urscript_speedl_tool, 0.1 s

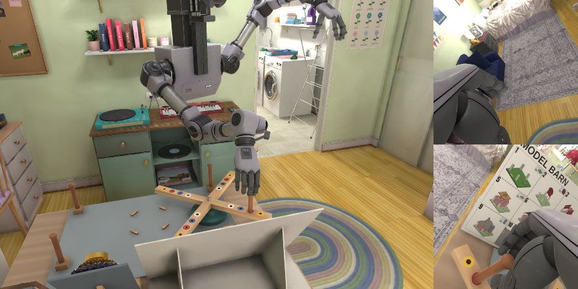R 98 522 790, -3 100 -4, 7 -4 -100, 28, tips 15 25 124, 22 67 125, 5 68 125, -12 64 122, -31 63 110. L 477 111 1345, 0 100 0, -61 0 79, 96, tips 15 12 123, 26 -105 124, 5 -106 125, -16 -106 122, -40 -102 103. Base. Camera 678, -1 42 91, 100 3 0

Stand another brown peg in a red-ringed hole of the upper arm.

speedl(in_tool([-0.103, 0.026, -0.201, -0.01, 0.00, 0.09]), a=5) # right
rq_move(160) # right
set_thumb([0.000, 0.000, 0.000]) # right
set_index([0.000, 0.000, 0.000]) # right
set_middle([0.000, 0.000, 0.000]) # right
set_ring([-0.006, 0.028, 0.000]) # right
set_little([0.000, 0.000, 0.000]) # right
speedl(in_tool([0.000, 0.000, 0.000, 0.00, 0.00, 0.00]), a=5) # left
rq_move(0) # left
set_thumb([0.000, 0.000, 0.000]) # left
set_index([0.000, 0.000, 0.000]) # left
set_middle([0.000, 0.000, 0.000]) # left
set_ring([0.000, 0.000, 0.000]) # left
set_little([0.000, 0.000, 0.000]) # left
set_base([0.000, 0.000, 0.00])
